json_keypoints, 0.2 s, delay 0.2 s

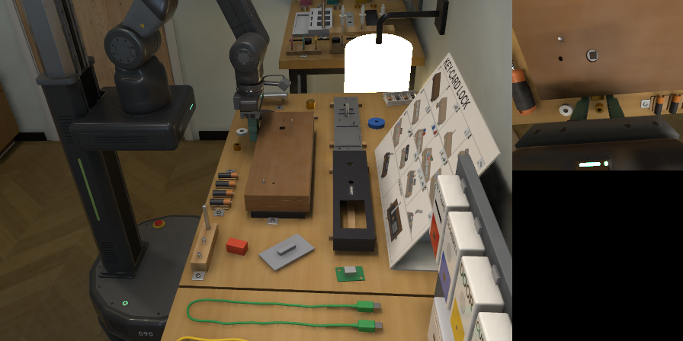R 387 -115 50, -1 0 -100, 0 -100 0, 32. Camera 584 -1263 721, -14 81 -56, 99 12 -8
{"arm": {"points": [387.4, -115.7, 169.7, 386.6, -89.7, 49.8, 386.6, -141.2, 49.7]}}

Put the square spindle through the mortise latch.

{"arm": {"points": [387.1, -115.2, 179.5, 386.4, -89.1, 59.5, 386.4, -140.7, 59.4]}}
